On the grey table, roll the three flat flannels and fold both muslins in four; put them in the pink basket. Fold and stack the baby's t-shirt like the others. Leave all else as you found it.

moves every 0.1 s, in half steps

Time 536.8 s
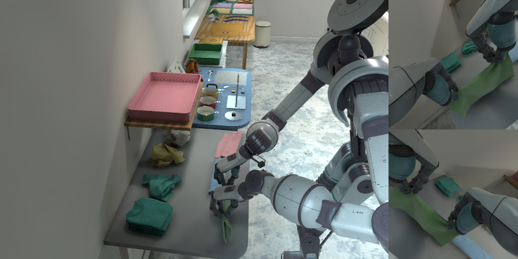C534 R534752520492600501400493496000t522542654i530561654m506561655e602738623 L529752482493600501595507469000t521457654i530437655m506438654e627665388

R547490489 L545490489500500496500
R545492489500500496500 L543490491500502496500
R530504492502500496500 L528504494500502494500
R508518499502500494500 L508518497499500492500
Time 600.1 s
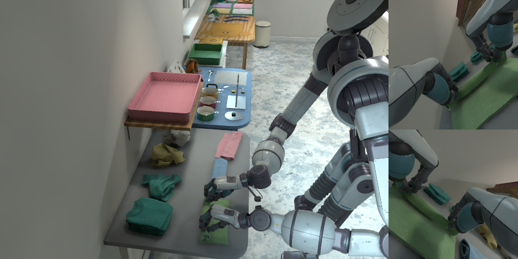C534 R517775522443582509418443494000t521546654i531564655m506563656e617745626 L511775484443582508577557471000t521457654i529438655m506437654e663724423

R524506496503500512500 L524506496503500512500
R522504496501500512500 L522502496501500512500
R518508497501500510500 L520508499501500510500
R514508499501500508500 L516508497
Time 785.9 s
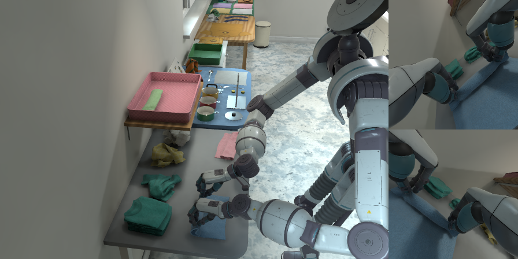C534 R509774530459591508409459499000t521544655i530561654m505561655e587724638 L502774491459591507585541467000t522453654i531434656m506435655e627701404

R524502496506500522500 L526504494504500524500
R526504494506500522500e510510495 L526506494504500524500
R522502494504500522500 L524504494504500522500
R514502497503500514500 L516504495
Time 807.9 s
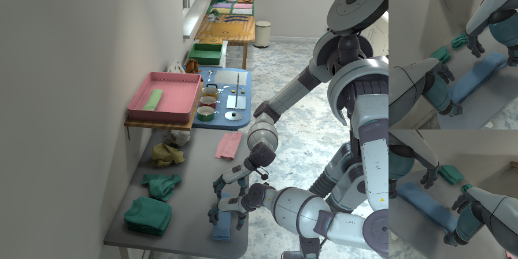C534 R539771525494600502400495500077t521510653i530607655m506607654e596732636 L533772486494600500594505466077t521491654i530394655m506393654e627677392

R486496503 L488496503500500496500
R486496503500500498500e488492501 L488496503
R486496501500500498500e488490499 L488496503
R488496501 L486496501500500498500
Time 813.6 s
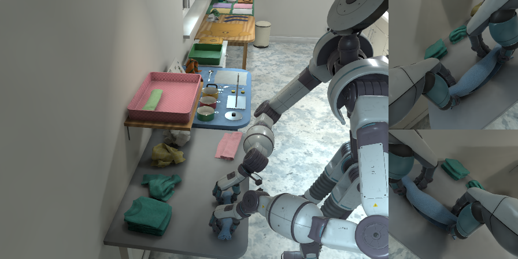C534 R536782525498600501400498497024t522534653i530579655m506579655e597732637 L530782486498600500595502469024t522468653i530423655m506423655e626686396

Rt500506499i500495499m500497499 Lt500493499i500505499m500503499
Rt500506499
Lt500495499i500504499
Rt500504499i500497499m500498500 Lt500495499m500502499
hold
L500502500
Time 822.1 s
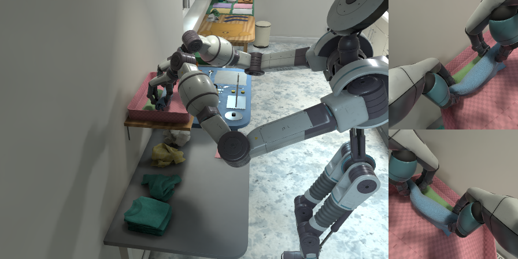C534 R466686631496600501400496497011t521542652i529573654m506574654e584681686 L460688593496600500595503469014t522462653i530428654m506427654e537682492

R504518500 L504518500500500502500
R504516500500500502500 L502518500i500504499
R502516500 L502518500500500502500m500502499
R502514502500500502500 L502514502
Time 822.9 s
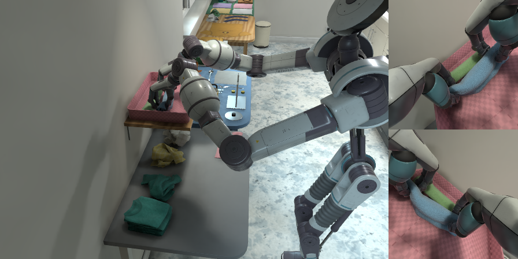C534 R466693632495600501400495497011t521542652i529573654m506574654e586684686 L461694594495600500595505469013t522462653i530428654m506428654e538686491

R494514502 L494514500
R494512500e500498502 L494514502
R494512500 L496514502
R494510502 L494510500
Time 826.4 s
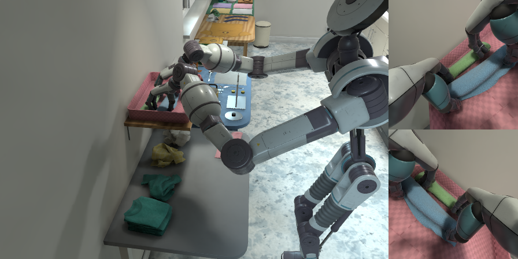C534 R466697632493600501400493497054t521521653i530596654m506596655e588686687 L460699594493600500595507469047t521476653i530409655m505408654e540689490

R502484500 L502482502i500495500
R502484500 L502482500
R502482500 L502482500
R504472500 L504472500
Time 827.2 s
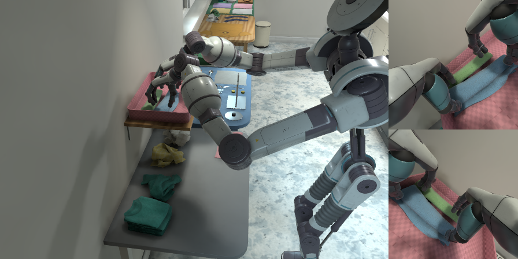C534 R467685632492600501400492497056t521520653i530596654m506596655e586682688 L462687594492600500595508469055t521480653i530404655m505404654e537684491

R506460498500500502500 L506460500
R502474500 L502476500
hold
hold
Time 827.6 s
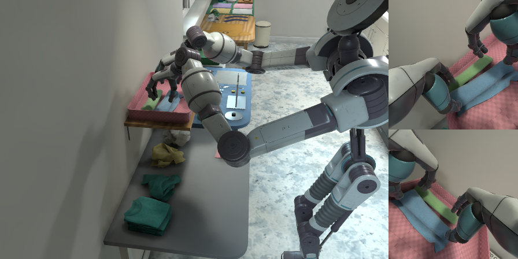C534 R468680632491600501400491497056t521520653i530596654m506596655e585680688 L463681593491600501595508469055t521480653i530404655m505404654e536681491

hold
hold
hold
R502500498 L502500498
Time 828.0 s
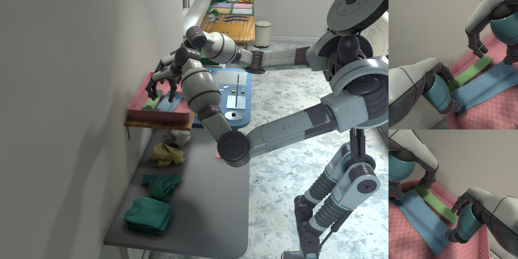C534 R468680632491600501400491497056t521520653i530596654m506596655e585680688 L463681593491600501595508469055t521480653i530404655m505404654e536681491

R502500498 L502500498
hold
hold
R502510500500500498500t500503500i500498500m500498500 L496510500500500498500t500497500i500503500m500502500
R502520500500500494500t500506500i500495500m500494500 L494520500500500496500t500493500i500506500m500506500
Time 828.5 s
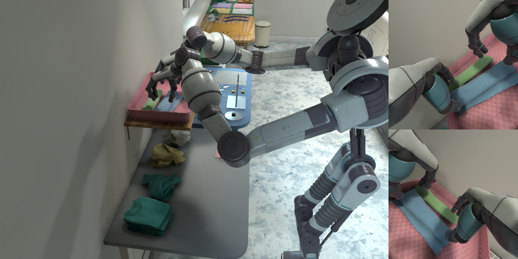C534 R468680631492600501400492497055t521520653i530596654m506596655e585680688 L463681593492600501595508469054t521480653i530405655m505404654e536681491

R502526500500500494500t500509500i500492500m500491500 L492526503500500494500t500490500i500509500m500509500
R502524500500500494500t500510500i500490500m500490500 L490524503500500494500t500489500i500510500m500510500
R502524502500500494500t500510500i500490500m500495500 L490524503500500494500t500491500i500506500m500505500
R502524502500500494500t500503500i500496500m500495500 L492526501500500494500t500498500i500506500m500505500
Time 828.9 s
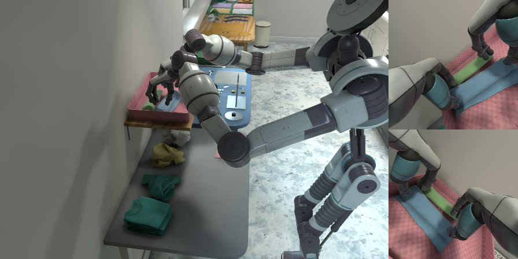C534 R469685631496600501400496497033t521531653i530584654m506585655e585681687 L461687594496600500595504469031t521467653i530416655m505415654e537683492

R502524500500500494500t500503500i500497500m500496500 L494524500500500494500t500498500i500503500m500504500
R502524500500500494500m500499500 L492524501500500494500i500504499m500502499
R502522500t500505499i500496499m500499499 L494520502t500501500i500501500m500501500
R500518502t500502500i500499500m500499500 L498518500t500501500
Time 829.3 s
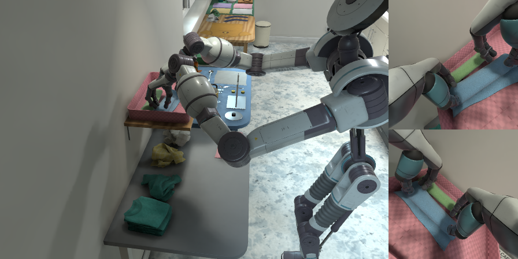C534 R470690631500600501400500497026t521535653i529581654m506582654e585683687 L460691594500600500595500469026t521466653i530420654m506418654e537684494

R500514502t500502500i500499500m500498500 L500516500t500497499i500503499m500501500
R500514500t500499500i500501500m500499500 L500514500t500499500i500499500m500501500
R502516500 L500514500t500499500i500499500
R500516500t500499500i500501500e506500504 L500516500
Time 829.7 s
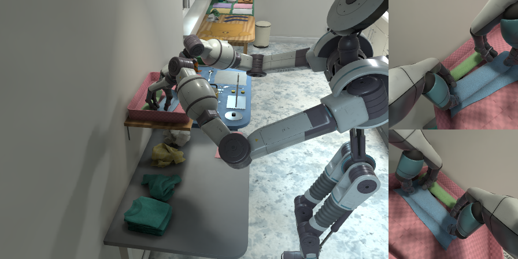C534 R470693632500600501400500497024t521535653i529580654m506581654e586684687 L460694594500600500595500469025t521465653i530420655m506419654e538685493

R500514500 L500516498
R500512500 L500514500
L502512500
hold
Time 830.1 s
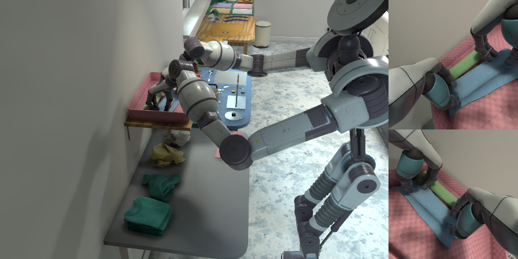C534 R470696632500600501400500497025t521535653i529581654m506581654e587684687 L460697594500600500595500469025t522465653i530420655m506420654e539687493

R498498500
hold
Li500499500
hold
L502500500m501499500
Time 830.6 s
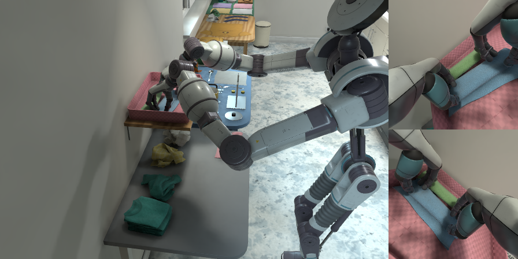C534 R470696632500600501400500497025t521535653i529581654m506581654e587684687 L460697594500600500595500469025t522465653i530419654m506420654e539687493

L508502499
R502500500 L512502497t500500501m500499501
L514502497
L514500497t500496499i500503499m500502499
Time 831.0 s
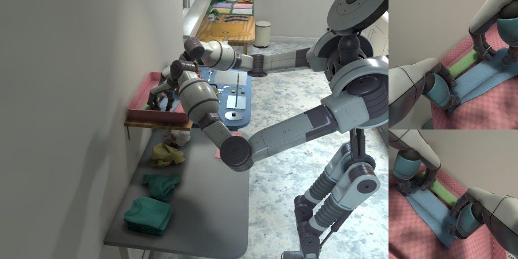C534 R470696632500600501400500497025t521535653i529581654m506581654e588684687 L462697593499600500595501469026t521465654i530418655m506418655e539688492

L514500499t500494498i500505499m500503499
R502500500 L512500499t500497499i500504500
L512500499i500501500
L514500499t500501500
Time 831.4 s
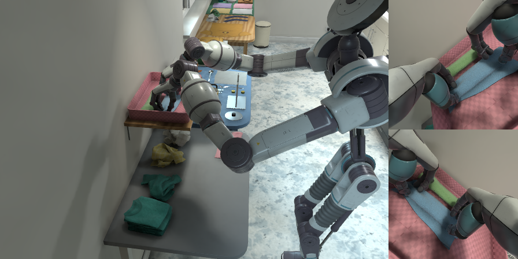C534 R470696632500600501400500497025t521535653i529581654m506581654e588684688 L465697593499600500595500469019t522461652i530422654m506421654e540689491

L514500499
L510502499t500502500e498496494
Lt500502501
R500500500 Li500500501m500499501
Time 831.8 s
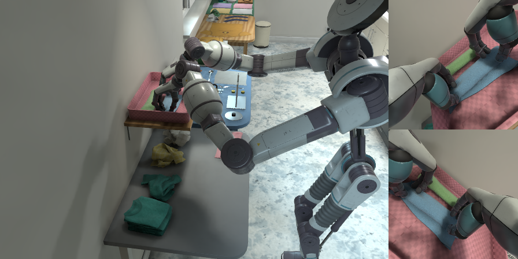C534 R470696632500600501400500497025t521535653i529581654m506581654e588685688 L467697593499600500595500469021t522463653i530421654m506421654e540688490

hold
hold
R500494500500500498500 L500494500498500498500t500499500m500501500
R500488500 L498488500498500496500
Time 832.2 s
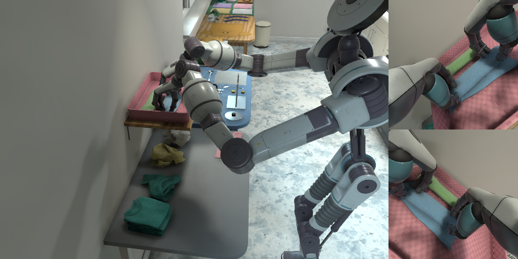C534 R471695631500600501400501497025t521535653i529581654m506581654e587684688 L467696593500600499595500469021t522463653i530421655m506421655e540688490

R498482500500500496500 L498482500500500496500
R498484500 L498482500i500501500
R498482498498500496500 L498482500500500496500
R498484500498500496500 L496482500t500502500i500498500m500497500
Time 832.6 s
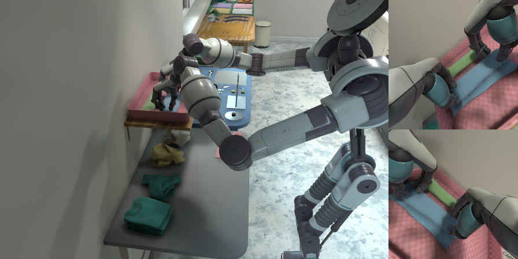C534 R470691631503600500400503497025t521535653i529581654m506581654e585682687 L466693593503600499595497469020t522463653i530422655m506422655e538686491

R494486502500500494500 L490486503500500494500
R490490503499500492500 L484488503499500492500m500498500
R486490501499500490500 L478490504499500490500
R486492501499500490500 L478492502497500490500
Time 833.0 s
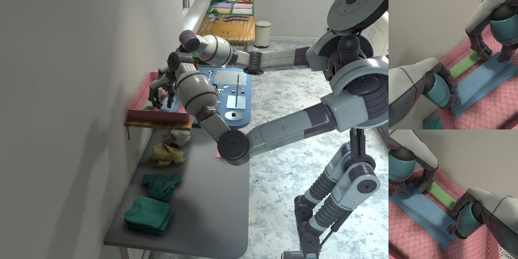C534 R469689632509600499400509497025t521535653i529581654m506581654e582680685 L463690593509600499595491469025t521464653i530420655m506419655e536682495

R490494499500500494500 L486496501
hold
hold
hold
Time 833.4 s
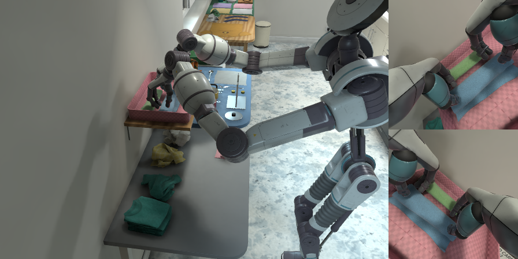C534 R468688632511599499401510497025t521535653i529581654m506581654e580678683 L462690593510599498594490469025t521464653i530420655m506419655e536681496

R496504500500500498500m500501500 L494502500500500498500t500501500i500499500
R490510501500502496500 L488508501500502496500
R488512501500502496500 L486510501500502494500
R490512501500502496500 L488510499500502496500
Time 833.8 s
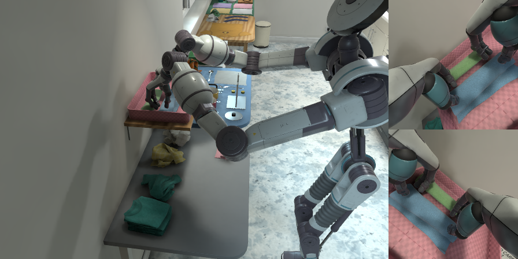C534 R466690632513599499401513498026t521535653i529581654m506581654e579678682 L460691594513599497594487468026t521465653i530419655m506419655e535680498

R494512500 L492510501
R498512500500502498500 L498512500500500498500
R500514500 L500516500
R500514500 L500516500
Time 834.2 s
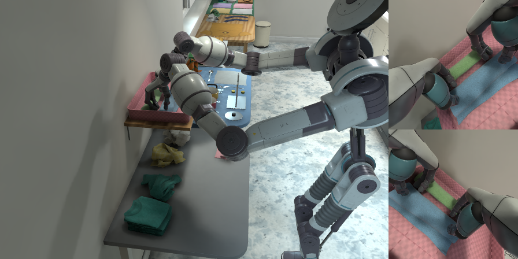C534 R466693632514599498401514499026t521535653i529581654m506582654e578679681 L460694594514599497594485468026t521465653i530419655m506419655e535680498

R500516500 L500516500
R500516500500500498500 L500514500
R500516500 L498514500
R500516500 L500514500500500498500
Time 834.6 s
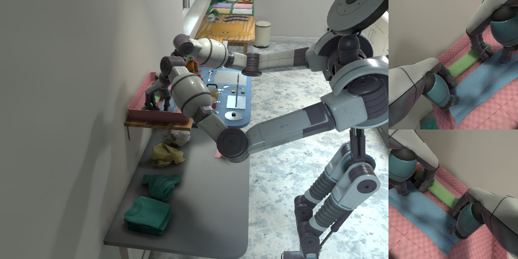C534 R466696632515599498401515499026t521535653i529581654m506582654e579680681 L459697594514599497594485468026t521465653i530419655m506419655e536682498

R500516502 L500514500
R500514502 L500514500
hold
hold
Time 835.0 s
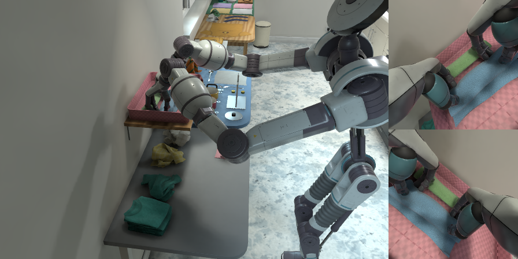C534 R466698632515599498401515499026t521535653i529581654m506581654e579681681 L460699594515599497593485468026t521465653i530419655m506419654e537683498

Lm500499500
Li500500499
Rt500501500m500499500 Lt500499500i500503499m500502500
Rt500505500i500497500m500496500 Lt500496500i500505500m500505500
Li500503500
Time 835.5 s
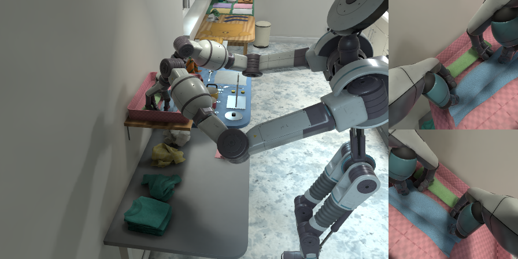C534 R466698632515599498401515499021t521538653i529579654m506579654e579681681 L460699594515599497593485468021t521464653i530422655m506422654e537683498

Rt500504500i500496500m500495500 Lt500496500i500504500m500505500
Rt500504500i500496500m500495500 Lt500495500i500505500m500505500
Rt500504500m500495500 Lt500495500m500505500
Rt500504500i500496500m500495500 Lt500494500i500505500m500506500
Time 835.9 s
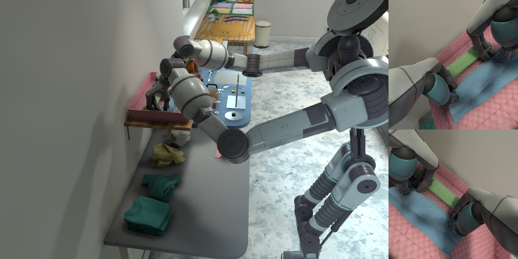C534 R466698632515599498401515499011t522542653i529575654m506573654e579681681 L460699594515599497593485468014t522461654i530426655m506427655e537683498

Rt500504500i500496500m500495500 Lt500493500i500506500m500506500
Rt500504500i500496500m500495500 Lt500493499i500506499m500506499
Rt500505500i500496500m500495500 Lt499498499i500507499m500507499
Rt500505500i500495500m500494500 Li500507499m500507499
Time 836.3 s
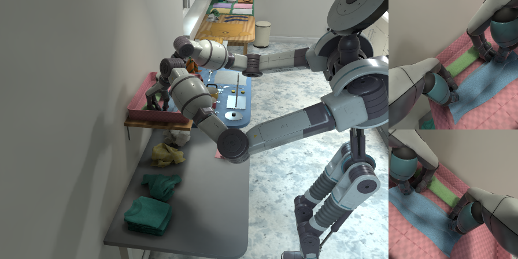C534 R466698632515599498401515499005t522545654i530571655m506569655e579681681 L460699594515599497593485468008t522460654i530431655m506432656e537683498

Rt500506499i500495500m500494499 Li500507499m500507499
Rt500503499i500494500m500493499 Li500507499m500507499
Ri500492499m500493499 Lt500495499i500505499m500503499
Ri500491499m500498499 Lt500490498i500505498m500504498
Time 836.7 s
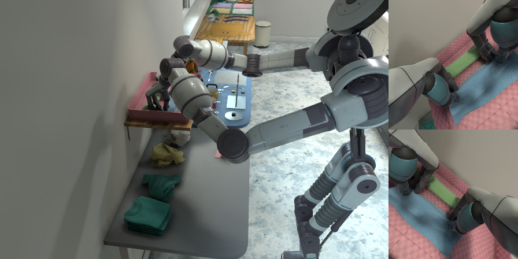C534 R466698632515599498401515499002t522542655i530567656m505564656e579681681 L460699594515599497593485468007t522462654i530435655m505436656e537683498

Rt500508498i500496498m501497498 Lt500485496i499507497m501505497
Rt500513497i500495498m501496498
Rt500515496i500493497m500494497
Rm500494497
Ri499492497
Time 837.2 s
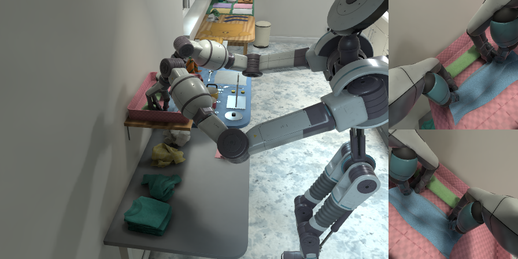C534 R466698632515599498401515499001t522544654i530567655m505565656e579681681 L460699594515599497593485468005t522460654i529434655m506436656e537683498

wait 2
R502494500500500506500 L502496498500500506500
R504484500501500512500 L504488498501500514500
R508478499503500516500 L506482498503500518500
R510478497503500518500 L510480497503502518500
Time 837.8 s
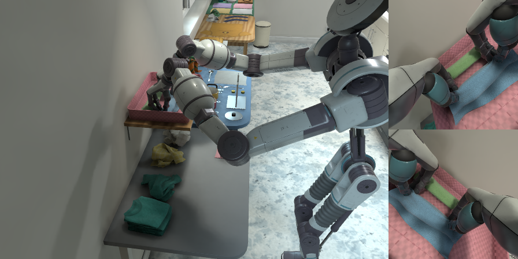C534 R466695632508600499400508499001t522544654i530567655m505565656e581682683 L460697594508600498594492468004t522460654i529434655m506436656e537684495

R514480497503500520500 L516480497503502520500
R520484497504498522500 L520484497504500522500
R522484496504498524500e540512531 L522484496504500524500e511514463
R524488498504500524500 L522486496504500524500
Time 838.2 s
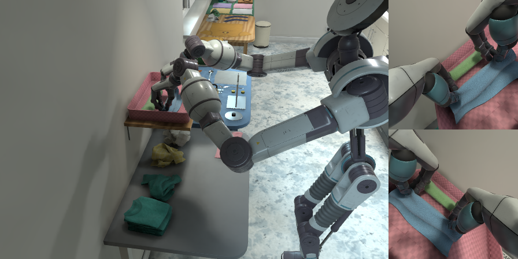C534 R469692631493600502400493498001t522545654i530567655m505565656e588684688 L463693593493600501594507467004t522459654i529434655m506436656e539687489

R522488498503500520500 L522488496503500520500
R520494497503500516500 L520494497503500514500
R518496497501500514500 L518496497501500512500
R518498497501500512500 L516496497501500512500
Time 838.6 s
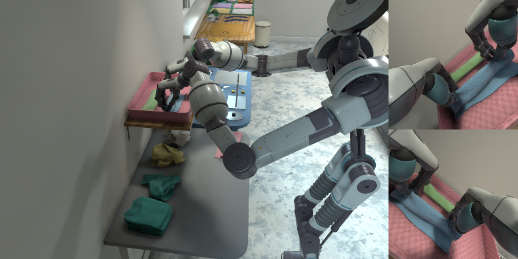C534 R473689631480598504402480498001t522545654i530567655m505565656e595687692 L467691592481598503593519468004t522459654i529434655m506436656e541690484

R520496499501500512500 L520496499501500514500
R520494497503500512500 L522494498503500514500
R524498496503500512500 L524498496503500512500
R526500496503500510500 L526500494501500510500
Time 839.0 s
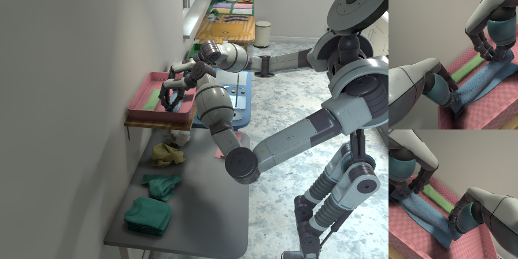C534 R477688630472596505404472498000t522545654i530567655m505565656e600689695 L470690592472596504590528468004t522459654i529434655m506436656e544693481

R526502496501500510500 L526502494501500508500
R524500496501500508500 L524500496501500508500
R516502497500500506500 L516502499500500506500
hold
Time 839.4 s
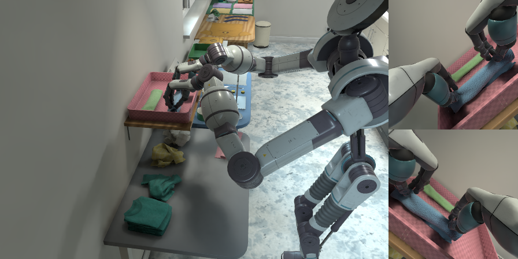C534 R481688629466594506406466498000t522545654i530567655m505565656e605691697 L475690591466594505589534468004t522459654i529434655m506436656e546696478

hold
hold
R500502500
hold
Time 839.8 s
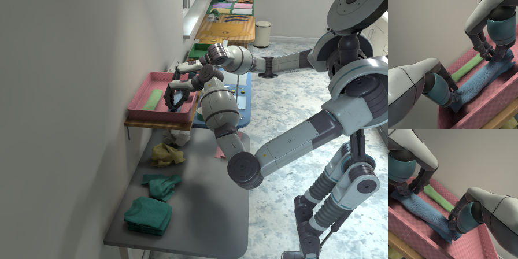C534 R481689629466594506406466498000t522545654i530567655m505565656e605691697 L475690591466594505589534468004t522459654i529434655m506436656e546696478

hold
hold
hold
R496500502503500508500 L496498500501500510500
